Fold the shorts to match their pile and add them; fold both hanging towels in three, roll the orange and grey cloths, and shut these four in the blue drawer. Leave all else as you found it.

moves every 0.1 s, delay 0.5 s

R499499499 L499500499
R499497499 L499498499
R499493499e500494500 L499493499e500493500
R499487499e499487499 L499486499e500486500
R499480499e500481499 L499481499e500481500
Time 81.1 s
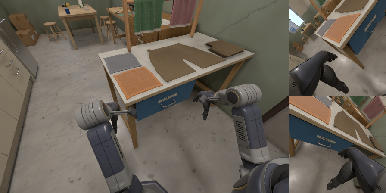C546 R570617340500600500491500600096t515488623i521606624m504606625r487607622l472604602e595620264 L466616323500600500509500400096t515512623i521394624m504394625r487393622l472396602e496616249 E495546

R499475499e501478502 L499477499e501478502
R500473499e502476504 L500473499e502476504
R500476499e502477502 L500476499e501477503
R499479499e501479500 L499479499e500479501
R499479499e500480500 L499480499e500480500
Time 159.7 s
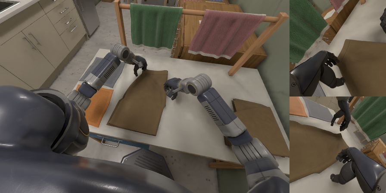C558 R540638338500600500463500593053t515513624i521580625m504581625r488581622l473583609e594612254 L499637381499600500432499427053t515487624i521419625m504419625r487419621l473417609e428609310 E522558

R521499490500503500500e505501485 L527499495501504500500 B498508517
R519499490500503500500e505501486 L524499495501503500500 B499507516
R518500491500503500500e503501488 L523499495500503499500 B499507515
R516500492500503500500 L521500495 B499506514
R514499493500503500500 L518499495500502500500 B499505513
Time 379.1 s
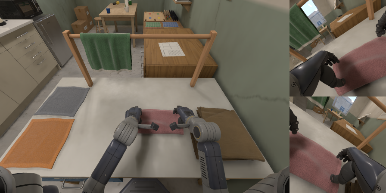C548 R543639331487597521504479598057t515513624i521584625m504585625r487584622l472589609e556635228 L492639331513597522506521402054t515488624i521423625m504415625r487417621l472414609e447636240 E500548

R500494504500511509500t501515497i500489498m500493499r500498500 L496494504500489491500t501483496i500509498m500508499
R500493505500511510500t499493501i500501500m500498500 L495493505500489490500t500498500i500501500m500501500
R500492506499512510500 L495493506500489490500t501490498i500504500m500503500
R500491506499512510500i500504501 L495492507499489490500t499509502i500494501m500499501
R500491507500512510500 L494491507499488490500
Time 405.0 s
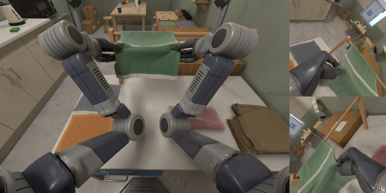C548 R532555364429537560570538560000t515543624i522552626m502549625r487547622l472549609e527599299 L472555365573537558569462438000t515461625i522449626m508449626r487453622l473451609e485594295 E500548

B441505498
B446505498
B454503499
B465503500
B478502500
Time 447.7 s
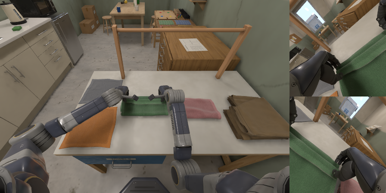C548 R527641371498598521491479597024t515528624i521567625m504566626r488567621l472569609e538630266 L470640371501598521492521403023t515472624i521434625m504434625r487434622l472432609e403600287 E500548

R499500490500499500500t500504500i500495500m500494500r500495500l500495500 L502500492t500497500i500506500m500505500r500506500l500506500
R499500489t500504500i500497500r500497500l500495500 L502500491500501500500t500497500m500502500
R498500489500499500500t500504500 L503500491500501500500m500503500l500503500
R498500489500498500500t500502499m500498499 L502500491500501500500t500497500
R498500489t501509497i500495498m500497498 L502500492500501500500i500502499
R499500490500499500500t500501500i500499500m500499500 L502500492500502500500t500493498i500505498m500502499
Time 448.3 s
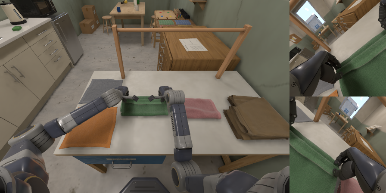C548 R526640369498598521491479597013t515532624i521560625m504561626r488561621l472564609e539631264 L470640369501598521491521403012t515467624i521439626m504441625r487439622l472437609e403601286 E500548

R499501491500499500500t500506499i500496499m500499500 L502501493500502500500t500499500i500501500m499500500
R499501492t501509497i499495498m500498499 L502501494t500495498i500502499m500501499
R499501494500499501500t500498501i500502500m500501500 L502501495500501500500t501493498i500503499m500502500
R500502496500498501500i500504501 L502502497500502500500t500502501i500498500m500499500
R500503497500499500500 L501503498i500496501m500499501
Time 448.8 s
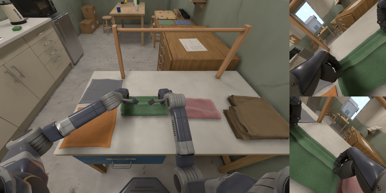C548 R525641364498598521488479597001t515539623i521555625m504555624r488557621l472560609e541632260 L471641365502598521489521403005t516464624i521444625m504443625r487443622l472441609e401602284 E500548

R500504498 L501504498t499505502
R500506498 L501506499
R500508498 L501508499e501501500
R500509498 L502509498
R500509499 L501508499
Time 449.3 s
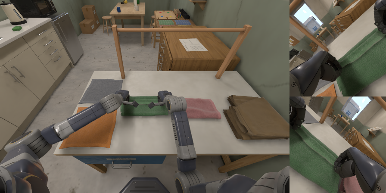C548 R524642361497598521486479597002t515538624i521556625m504556625r488557621l472560609e542633257 L472642363503598521486521403000t516460623i521446624m504444625r487443622l472441609e401603282 E500548

R500508499 L501508499
R500507499 L500507499
R500504499 L500504499
hold
hold
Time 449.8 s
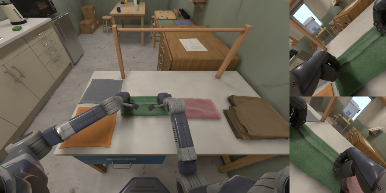C548 R524646361497598520486479597004t515537624i521557625m504556625r488557621l472560609e543634255 L472646363503598521486521403005t515463625i521443625m504443625r487443622l472441609e402605282 E500548

hold
hold
hold
hold
hold
R501501499t500499500
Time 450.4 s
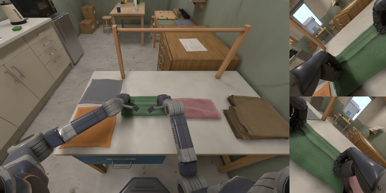C548 R524649361497598520486479597004t515537624i521557625m504556625r488557621l472560609e543634254 L472649363503598521486521403005t515463624i521443625m504443625r487443622l472441609e402606281 E500548

L500501499
L500502499
R500501500t499499501 L501503499
L501503499
R500501499
Rt500499500
R501502499t500498500 L500502500t501501500
hold
Lm500499500
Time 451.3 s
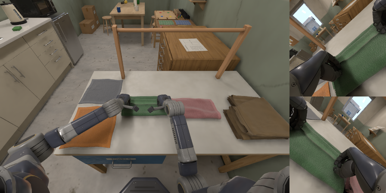C548 R524649361497598521486479597004t515537625i521557625m504556625r488557621l472560609e543634255 L472650363503598521486521403004t515463624i521443625m504443625r487443622l472441609e402606281 E500548

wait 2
Rt500497501 Li500492500m500491499r501491499l501487500
Li499490501m500490500r501489501l500483501
Li499481503m500484504r501482504l501483500
Li500481502m500482504r500482503l502483498
Rt499496501 Li501481501m500481503r500481502l500484497
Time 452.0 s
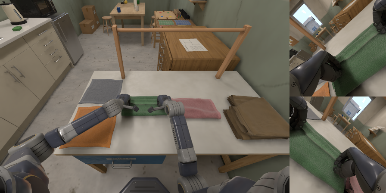C548 R524650361497598521486479597004t515538624i521557625m504556625r488557621l472560609e544634254 L472650363503598521486521403005t515463624i521443625m504443625r487443622l472441609e402606281 E500548

Li501481499m500481502r499481500l499484496
Li501481498m500481500r499481499l497485495
Li501481496m500481499r499481497l497485494
Li501482495m500480498r499481496l496486493
Li501482493m500481496r499482494l496486492
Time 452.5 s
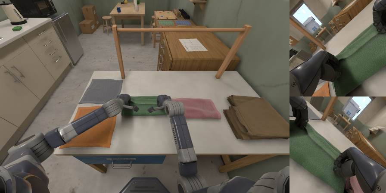C548 R524649361497598521486479597004t515537624i521557625m504556625r488557621l472560609e543634255 L472650363503598521486521403027t515463624i521420628m504421628r488420625l474415609e402606281 E500548

Li502482493m500481495r498482493l496488491
Li502483491m500481493r498482491l497491493
Li502485491m500482492r499484491
Lm500484492
Ri500508500m500510500r500510500l501512500 Li500495496r500496497
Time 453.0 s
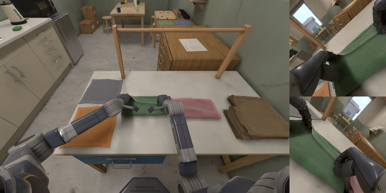C548 R524649361497598521486479597004t515537624i521557625m504556625r488557621l472560609e543634255 L472650363503598521486521403057t515463624i522391622m504391627r486390621l469392599e402606281 E500548

Ri499509500r501512501l500517501
Ri499519503m500515503r501518504l501517501
Ri500519502m500518504r501518503l502517498
Ri501519501m500519504r499518502l500516497
Rt500496501i501519499m500519502r499519500l499516496
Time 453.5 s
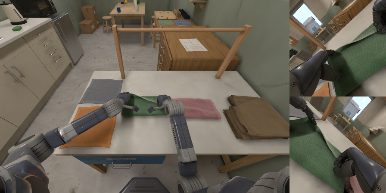C548 R524649361497598521486479597005t515537624i521558625m504558625r488559621l472561609e543634255 L472650363503598521486521403080t515463624i525370611m504365617r485369610l466383593e402606281 E500548

Ri501519498m500519501r498519499l497515495
Ri501519497m500520499r499519497l497515494
Ri501518495m500520498r499519495l496514493
Ri502518494m500520496r499518494l496514492
Ri501516493m500519495r499518493l496513491
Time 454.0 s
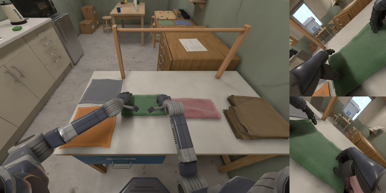C548 R524649361497598521486479597033t515537624i521585627m504584629r488587625l473590608e544634255 L472650363503598521486521403081t515463624i524370610m504363616r485369610l466383593e402606281 E500548

Ri501514493m500519493r499517491
Rm500519492r499515491
Ri501507496m500515492
Ri501507495m500509494
Ri501507495
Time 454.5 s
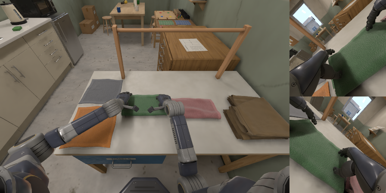C548 R524649361497598521486479597064t515537624i523615620m504615626r486617618l467612597e543634255 L472650363503598521486521403081t515463624i524370610m504363616r485369610l466383593e402606281 E500548

Ri501507495
hold
R501501498 L501502497
R501501493i500501499 L502502493
R502501487 L503502488
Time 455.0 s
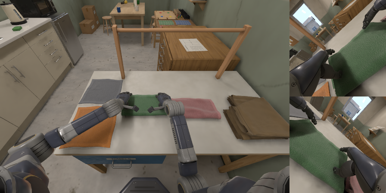C548 R524649361497598521486479597079t515537625i524625615m504636616r485631610l466617593e543634255 L472650363503598521486521403081t515463624i524370610m504363616r485369610l466383593e402606281 E500548

R503501484 L503501484
R503501482 L503501481
R503501480 L504501479
R503501479 L504501479e498505490
R503501478 L503501478e497504490
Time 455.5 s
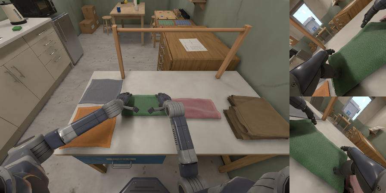C548 R525649357497598521486479597081t515537624i525630610m504636616r485631610l466617593e545635252 L473650360503598521486521403078t515460623i524370610m504363616r485369610l466383593e402607279 E500548

R503501477 L504501477e498505489
R503501477 L504501477e499505489
R504501477 L504501477e499505489
R504501477 L504501477e499505489
R503501477 L504501477e499505489
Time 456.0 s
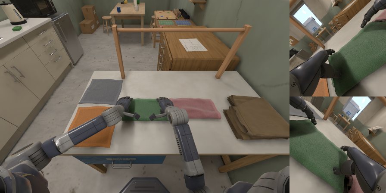C548 R526649347497598521487479597081t515537624i525630610m504636616r485631610l466617593e549636243 L474650349503598521486521403078t515460623i524370610m504363616r485369610l466383593e401610273 E500548

R503501478 L503502478e499504490
R503501479 L503501479e498503491
R503501481 L503501480e499502492
R502501483 L503501482
R502501484 L503501484
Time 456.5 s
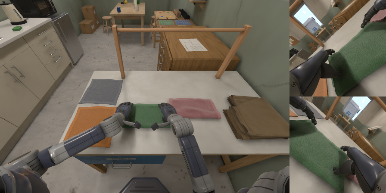C548 R528649337497598521487479597081t515537624i525630610m504636616r485631610l466617593e556635233 L476650339503598521486521403078t515460623i524370610m504363616r485369610l466383593e400613267 E500548

R502501487 L502501487
hold
hold
hold
R500496498498500501500 L500496498498499499500
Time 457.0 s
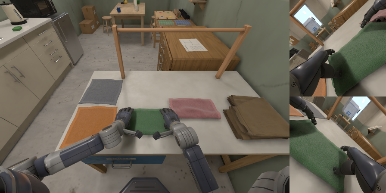C548 R529650328497598521487479597081t515537624i525630610m504636616r485631610l466617593e562633224 L477650330503598521486521403078t515460623i524370610m504363616r485369610l466383593e399614263 E500548

R500490497496501502500 L499490496496498498500
R501485497495502503500 L499485496495498497500
R501482498495502503500 L499482496494498497500
R500481498495502503500 L499480496494498497500
R500482497495502503500 L498481496495498497500
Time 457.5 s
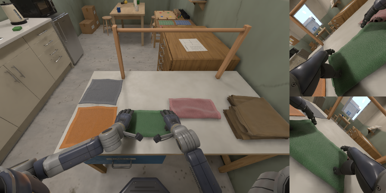C548 R529649326497598519487480597082t515537625i525630610m504636616r485631610l466617593e562633223 L477649328503598520487520403078t516460623i524370610m504363616r485369610l466383593e399615262 E500548

R501484497495502503500 L498483496495498497500
R501487498495501502500 L499486497496499498500
R500492499 L500492498498499499500
R500497499499500501500
hold
